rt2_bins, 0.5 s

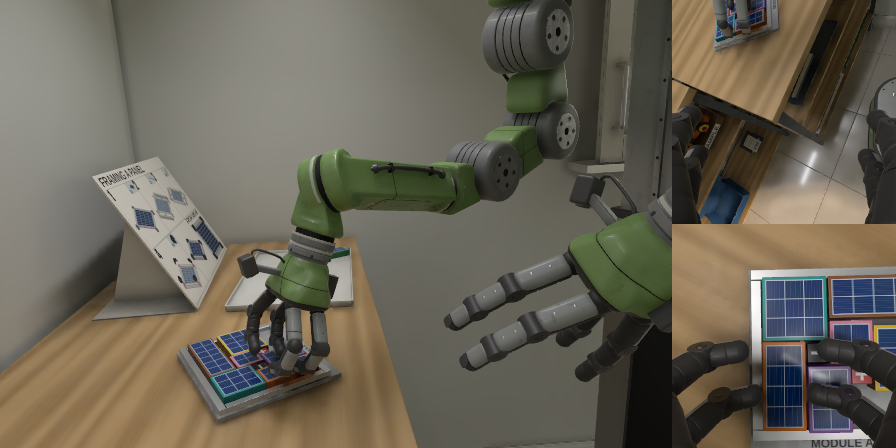R 582 -48 30, 39 9 -91, 23 -97 0, 47, tips 18 -32 131, 18 31 130, -18 25 128, -18 -25 128. L 392 202 138, 38 -55 -74, -92 -14 -36, 126, tips 18 74 147, 18 -74 147, -18 -74 147, -18 74 147. Base. Camera 665 527 350, -29 -93 -23, -95 31 -5

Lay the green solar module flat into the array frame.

0 129 118 143 128 128 128 166 128 129 129 128 126 128 128 128 130 128 128 129 128 128 128 128 128 128 0 128 128 128 128 128 128 128 128 128 128 128 128 128 128 128
